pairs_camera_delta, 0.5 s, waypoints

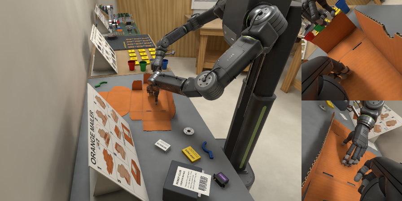R 50 -167 1279, -4 88 48, -35 43 -83, 25, tips 14 14 89, 13 68 92, 6 37 62, -8 34 55, -18 33 50. L 24 -13 1161, -1 82 57, 13 57 -81, 81, tips 13 10 103, 18 -89 104, 3 -90 105, -11 -90 102, -24 -88 86. Base. Camera 1463, -1 -82 -57

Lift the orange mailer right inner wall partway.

R: position x=+0 y=+25 z=-31 rotation rx=-0.3 ry=+0.1 rz=-0.1 grip=+3 thumb thumb_x=+0 thumb_y=-4 thumb_z=+0 index index_x=+0 index_y=+0 index_z=-1 middle middle_x=+0 middle_y=+0 middle_z=+0 ring ring_x=+0 ring_y=+0 ring_z=-1 little little_x=+1 little_y=+0 little_z=+0 | L: position x=+1 y=+11 z=+7 rotation rx=-2.7 ry=+0.7 rz=-0.9 thumb thumb_x=+1 thumb_y=+0 thumb_z=+0 index index_x=+0 index_y=+0 index_z=+0 middle middle_x=-2 middle_y=-9 middle_z=+0 ring ring_x=+0 ring_y=+0 ring_z=+0 | base forward=+0 left=+0 turn_left=+0.0
